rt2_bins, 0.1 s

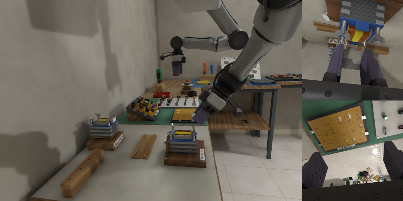R 142 -259 253, 0 0 -100, 1 -100 0, 94. L -13 219 145, 63 7 -77, -11 99 0, 29. Base. Camera -59 857 379, 32 -92 -25, -95 -31 -7

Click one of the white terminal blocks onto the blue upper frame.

0 128 128 128 128 128 128 0 126 129 118 129 125 129 255 128 128 128
